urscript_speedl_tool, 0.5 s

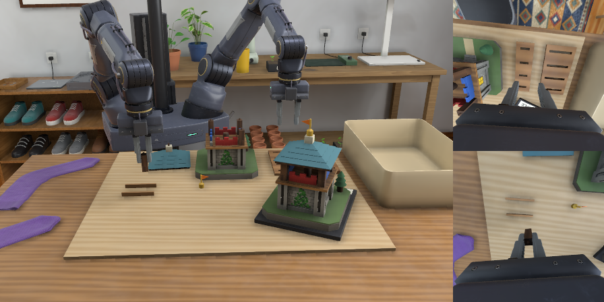R -225 453 1052, 0 100 0, 99 0 17, 15. L 183 435 1281, 0 100 0, 100 0 2, 40. Base. Camera 588, -1 38 92, 100 2 0

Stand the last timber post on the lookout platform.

speedl(in_tool([0.124, 0.217, -0.077, 0.00, 0.00, 0.15]), a=5) # right
rq_move(255) # right
speedl(in_tool([0.003, 0.012, 0.023, 0.00, 0.00, 0.00]), a=5) # left
rq_move(162) # left
set_base([0.000, 0.000, 0.000])
